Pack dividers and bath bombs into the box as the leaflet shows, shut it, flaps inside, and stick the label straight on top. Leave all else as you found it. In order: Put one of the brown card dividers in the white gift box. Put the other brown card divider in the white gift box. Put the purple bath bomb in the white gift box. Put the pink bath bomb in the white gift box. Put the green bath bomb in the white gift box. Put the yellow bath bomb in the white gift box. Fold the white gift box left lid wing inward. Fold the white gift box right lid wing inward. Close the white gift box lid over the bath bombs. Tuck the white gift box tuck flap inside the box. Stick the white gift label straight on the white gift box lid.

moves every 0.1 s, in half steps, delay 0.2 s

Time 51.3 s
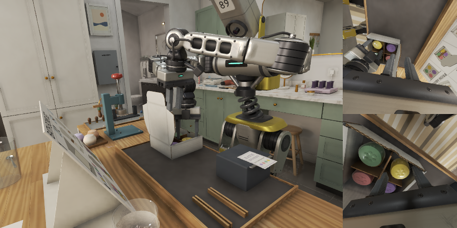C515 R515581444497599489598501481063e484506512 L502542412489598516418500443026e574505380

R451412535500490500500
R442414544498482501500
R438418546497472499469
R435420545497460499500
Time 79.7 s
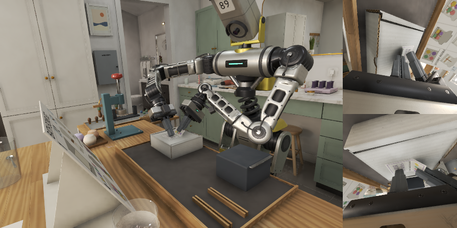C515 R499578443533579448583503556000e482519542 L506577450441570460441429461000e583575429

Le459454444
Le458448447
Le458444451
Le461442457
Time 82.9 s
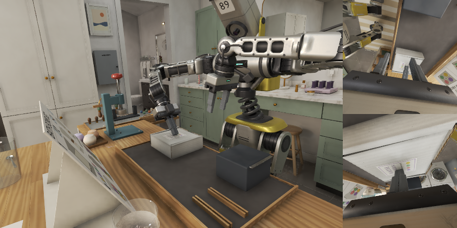C515 R503578446533579448583503556015e483518544 L540548422485597521417499445057e604503367

R496504497500500500520
hold
hold
R497504499
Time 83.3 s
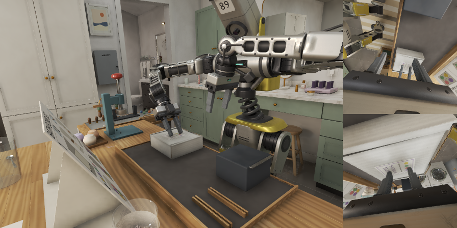C515 R503578446533579448583503556039e483518544 L540548422485596522417500444068e606503367

R497504499500500500519
hold
hold
R497506499
hold
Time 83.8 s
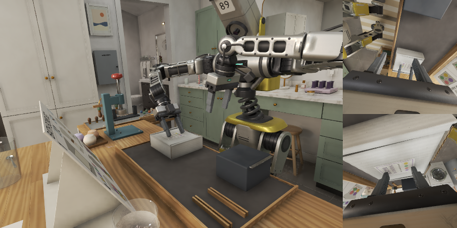C515 R503578446533579447583503556058e483518545 L540548422485596522417500444068e605503367

R497508499
hold
hold
R497488499
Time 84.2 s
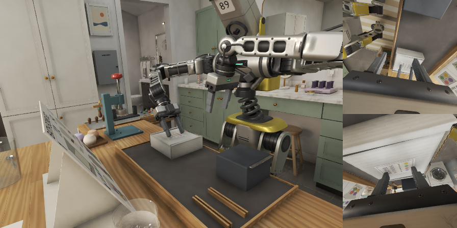C515 R503578446533578447583503556058e483518545 L540548422485596522417500444068e605503367

R495464504504500500500
R494440528509500505500e502460521
R490432556515500508500e506448539
R483438579519500511500e513450554 Le500498500
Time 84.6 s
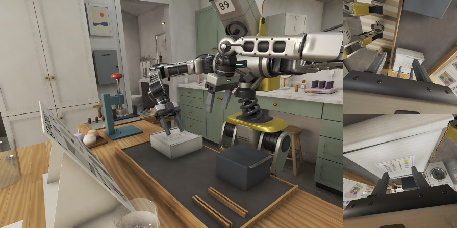C515 R503575446533579448583502556058e483516545 L540548421485596522417500444068e605503367

R480446595522500514510
R479452602524500513500
R478452604523500511500
R478454604521500512500
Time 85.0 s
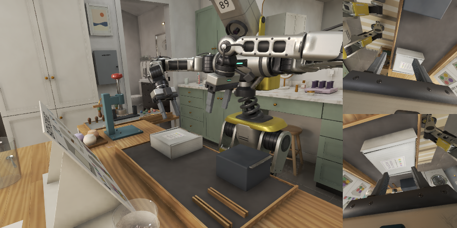C515 R499561462525588459583502556063e485506556 L540548422485596522417500444068e606503367

R480458599520500510500
R484466581517500507500
R489476559512500505500
R493488532
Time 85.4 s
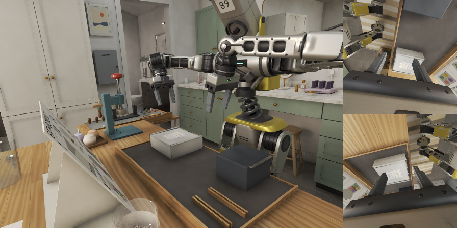C515 R494551484517595473583501555068e492503570 L540548422485596522417500444068e606503367

R498496510503498501500
hold
hold
hold
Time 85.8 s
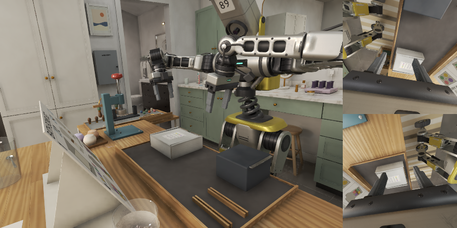C515 R493548492515596478583500556068e495503575 L540548422485596522417500444068e606503367

hold
hold
hold
hold
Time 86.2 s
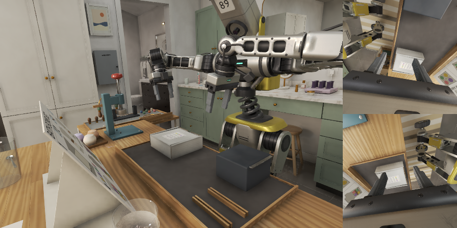C515 R493548492515597479583500556068e495503575 L540548422485596522417500444068e606503367

hold
hold
hold
hold
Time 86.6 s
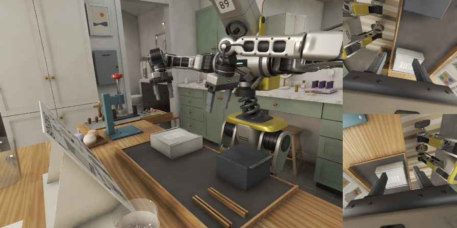C515 R493548492515597479583500556068e495503575 L540548422485596522417500444068e606503367

done
